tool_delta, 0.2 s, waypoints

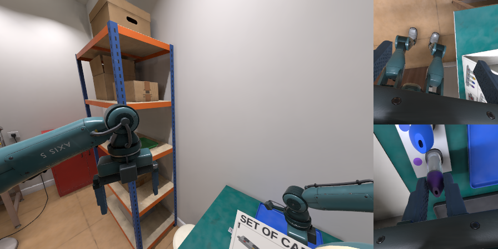R 387 538 315, 13 99 -11, 65 0 76, 21. L -142 261 268, 0 100 0, 88 0 47, 110. Base. Camera 633, 0 24 97, 100 0 0

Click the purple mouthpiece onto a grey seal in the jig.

R499499498501500500479 L501501500500500500500 B500500500
